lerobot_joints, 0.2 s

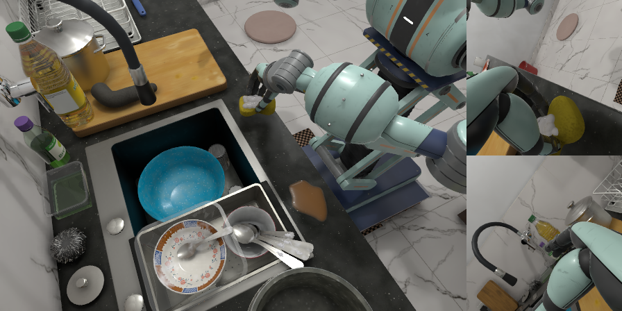R joints 21 54 12 133 -118 52 -77, 507 -260 439, 46 89 -6, 89 -46 1, 96, tips 15 -12 123, 21 106 124, 4 106 125, -13 107 122. L joints 101 30 -93 96 119 -54 -65, 523 -23 257, 33 -17 -93, 45 89 0, 30, tips 16 -20 125, 21 -66 126, 4 -65 125, -12 -61 122. Torso joints 257. Camera 783 458 836, -19 -51 -84, -91 41 -5
{"right_j1.pos": 21.0, "right_j2.pos": 54.0, "right_j3.pos": 12.4, "right_j4.pos": 133.4, "right_j5.pos": -117.8, "right_j6.pos": 52.5, "right_j7.pos": -77.5, "right_grip.pos": 100, "right_thumb_x.pos": 14.9, "right_thumb_y.pos": -12.0, "right_thumb_z.pos": 123.1, "right_index_x.pos": 21.1, "right_index_y.pos": 105.6, "right_index_z.pos": 124.2, "right_middle_x.pos": 3.9, "right_middle_y.pos": 106.3, "right_middle_z.pos": 125.3, "right_ring_x.pos": -12.6, "right_ring_y.pos": 106.7, "right_ring_z.pos": 121.6, "left_j1.pos": 100.8, "left_j2.pos": 29.8, "left_j3.pos": -92.5, "left_j4.pos": 95.9, "left_j5.pos": 119.5, "left_j6.pos": -53.7, "left_j7.pos": -64.8, "left_grip.pos": 32, "left_thumb_x.pos": 16.0, "left_thumb_y.pos": -20.3, "left_thumb_z.pos": 125.0, "left_index_x.pos": 21.3, "left_index_y.pos": -65.9, "left_index_z.pos": 125.7, "left_middle_x.pos": 3.6, "left_middle_y.pos": -65.2, "left_middle_z.pos": 125.5, "left_ring_x.pos": -12.5, "left_ring_y.pos": -60.8, "left_ring_z.pos": 122.0, "t1.pos": 256.9}

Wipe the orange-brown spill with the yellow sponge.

{"right_j1.pos": 21.1, "right_j2.pos": 54.1, "right_j3.pos": 12.4, "right_j4.pos": 133.4, "right_j5.pos": -117.8, "right_j6.pos": 52.6, "right_j7.pos": -77.4, "right_grip.pos": 100, "right_thumb_x.pos": 14.9, "right_thumb_y.pos": -12.0, "right_thumb_z.pos": 123.1, "right_index_x.pos": 21.1, "right_index_y.pos": 105.6, "right_index_z.pos": 124.2, "right_middle_x.pos": 3.9, "right_middle_y.pos": 106.3, "right_middle_z.pos": 125.3, "right_ring_x.pos": -12.6, "right_ring_y.pos": 106.7, "right_ring_z.pos": 121.6, "left_j1.pos": 103.2, "left_j2.pos": 38.3, "left_j3.pos": -94.7, "left_j4.pos": 102.9, "left_j5.pos": 116.3, "left_j6.pos": -51.1, "left_j7.pos": -57.7, "left_grip.pos": 16, "left_thumb_x.pos": 15.0, "left_thumb_y.pos": -26.3, "left_thumb_z.pos": 124.0, "left_index_x.pos": 21.3, "left_index_y.pos": -63.0, "left_index_z.pos": 124.7, "left_middle_x.pos": 3.7, "left_middle_y.pos": -63.0, "left_middle_z.pos": 124.8, "left_ring_x.pos": -12.1, "left_ring_y.pos": -58.5, "left_ring_z.pos": 121.3, "t1.pos": 256.4}
